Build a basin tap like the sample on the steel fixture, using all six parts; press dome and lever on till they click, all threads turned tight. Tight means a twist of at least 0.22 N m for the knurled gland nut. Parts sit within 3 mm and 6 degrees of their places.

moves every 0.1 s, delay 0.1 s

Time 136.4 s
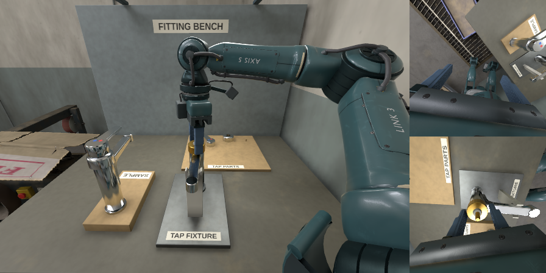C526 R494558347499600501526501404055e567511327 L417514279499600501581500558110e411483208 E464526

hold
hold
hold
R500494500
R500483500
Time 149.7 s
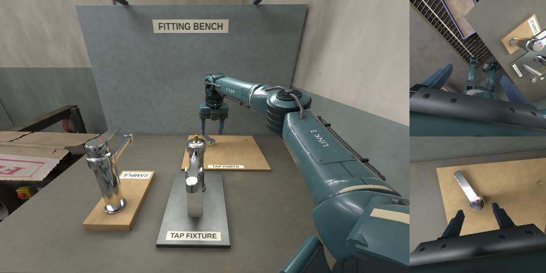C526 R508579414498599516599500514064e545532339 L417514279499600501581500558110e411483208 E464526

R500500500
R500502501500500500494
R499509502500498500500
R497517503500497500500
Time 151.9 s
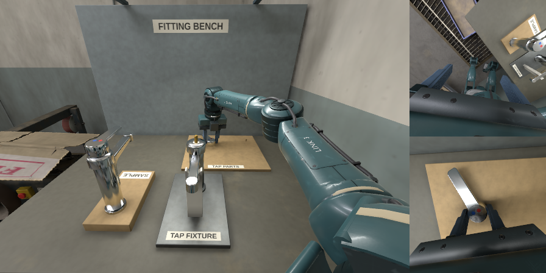C526 R507589416497599516598500518041e544537340 L417514279499600501581500558110e411483208 E464526

R499478496501487500500
R499481493500482500500
R498482490500481500500
R498483487500481500500
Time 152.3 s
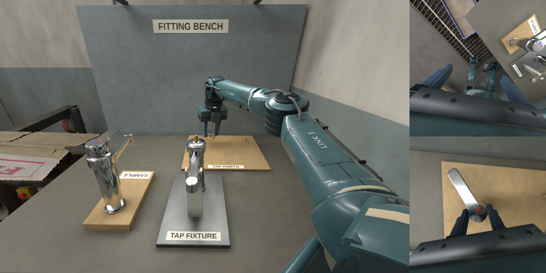C526 R507581415495599516595500530041e545533340 L417514279499600501581500558110e411483208 E464526

R498484486500481500500
R498485486500480501500e513491496
R497486485500480501500
R498486484500481500500
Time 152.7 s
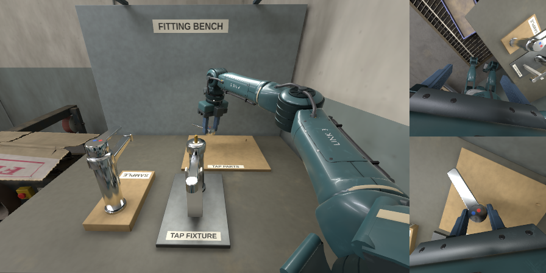C526 R506573409490599513580500560041e551529338 L417514279499600501581500558110e411483208 E464526

R498486483500481500500
R498487483500481500500
R497487483500481500500
R498488483500481500500
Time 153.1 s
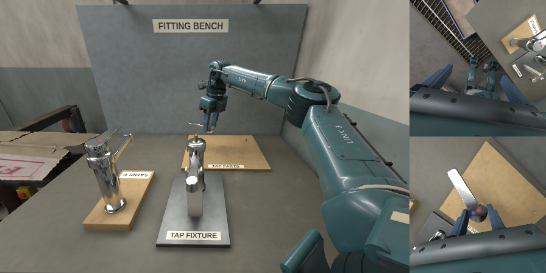C526 R505567402487599510560500580041e556527337 L417514279499600501581500558110e411483208 E464526

R498488483500480500500
R498488482500480500500
R498489482500481500500
R498489482500481500500
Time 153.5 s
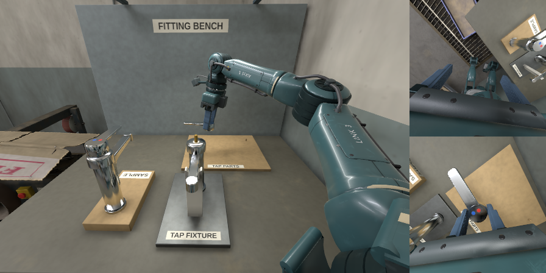C526 R504562394485599506535500594041e560526335 L417514279499600501581500558110e411483208 E464526

R497489482500481500500
R498489482500481500500
R498489482500480500500
R498489481500480500500
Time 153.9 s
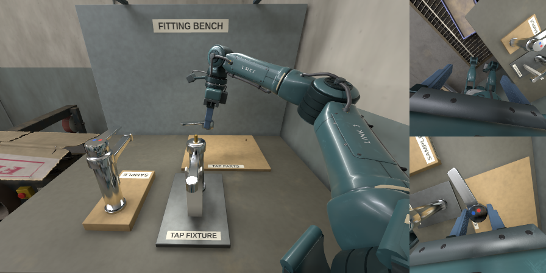C526 R503558388484599502511500599041e562525334 L417514279499600501581500558110e411483208 E464526

R498490481500481500500e504494497
R498490482500481500500
R499490482500481500500
R498491482500481500500
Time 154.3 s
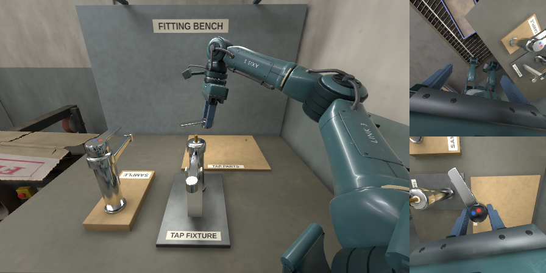C526 R502554380484599497482500598041e564523333 L417514279499600501581500558110e411483208 E464526

R498490481500480500500
R498490481500480500500
R499490481500481500500
R499491481500481500500
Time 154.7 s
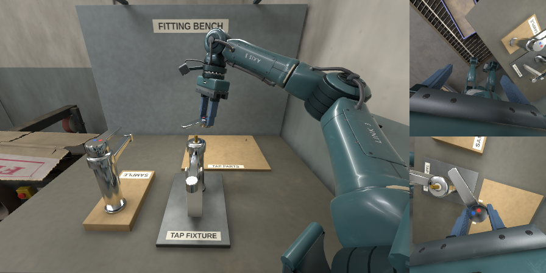C526 R501550371486599492451500587041e565523333 L417514279499600501581500558110e411483208 E464526

R499491481500481500500
R498491481500481500500
R498491481500481500500
R498491481500480500500e500493497
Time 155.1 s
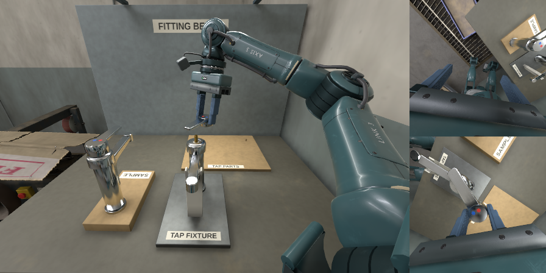C526 R500546364488599489431500573041e565522332 L417514279499600501581500558110e411483208 E464526

R499492481500480500500e500488495
R499492481500481500500e500488495
R498493481500482500500e500488494
R498496485500485500500e500491496
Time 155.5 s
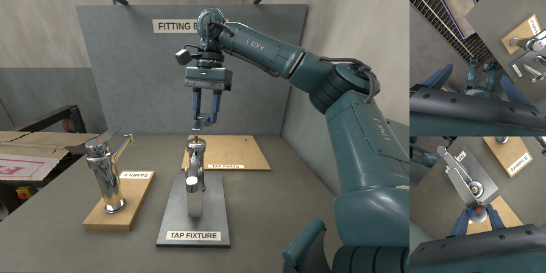C526 R499542355492599486411500547041e565518331 L417514279499600501581500558110e411483208 E464526

R499498489500489500500
R500499494499494500500
hold
hold
